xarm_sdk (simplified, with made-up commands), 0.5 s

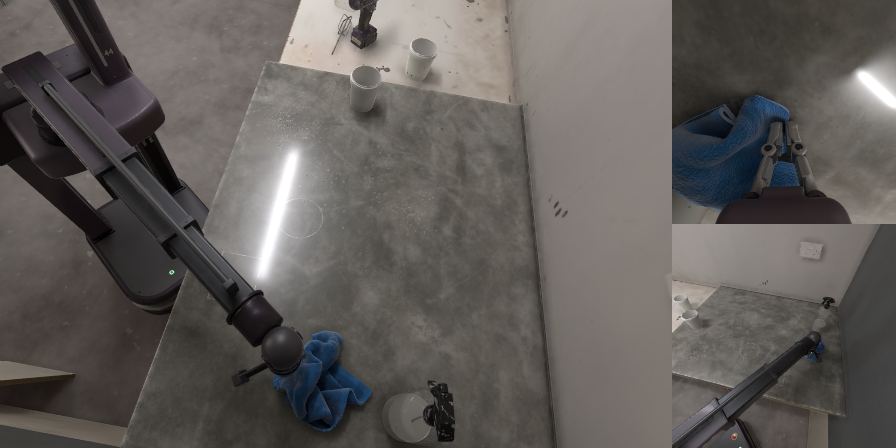R 891 33 915, 2 -3 -100, -97 25 -3, 3. Camera 1000 -11 1809, -30 37 -88, 68 73 8
arm.set_servo_cartesian([890.6, 33.3, 915.4, -178.3, -1.5, -104.7])
arm.set_gripper_position(37)

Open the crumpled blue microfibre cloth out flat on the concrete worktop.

arm.set_servo_cartesian([885.1, 39.5, 925.3, -164.1, -10.4, -117.1])
arm.set_gripper_position(17)
